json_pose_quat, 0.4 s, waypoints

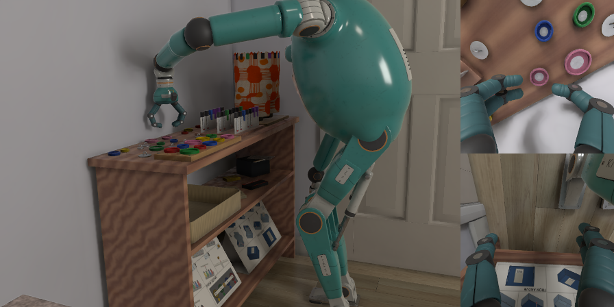R 107 -232 265, 0 1 -100, -3 100 1, 126, tips 0 -75 146, 12 74 147, -12 74 147. L 580 201 763, 0 0 -100, 68 73 0, 41, tips 0 30 129, 12 -28 130, -12 -28 130. Base. Camera -175 1651 995, 33 -92 -20, -94 -33 -3
{"right": {"position": [0.107, -0.232, 0.265], "rotation": [0.002, 0.014, -1.000, -0.004], "gripper": 0.126, "thumb": [0.000, -0.075, 0.146], "index": [0.012, 0.074, 0.147], "middle": [-0.012, 0.074, 0.147]}, "left": {"position": [0.580, 0.201, 0.763], "rotation": [0.001, 0.368, 0.930, 0.002], "gripper": 0.041, "thumb": [0.000, 0.030, 0.129], "index": [0.012, -0.028, 0.130], "middle": [-0.012, -0.028, 0.130]}, "base": [0.000, 0.000, 0.000]}

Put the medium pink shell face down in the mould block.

{"right": {"position": [0.108, -0.233, 0.265]}, "left": {"position": [0.585, 0.202, 0.753], "rotation": [0.002, 0.350, 0.937, 0.002], "index": [0.012, -0.029, 0.131], "middle": [-0.012, -0.029, 0.131]}}
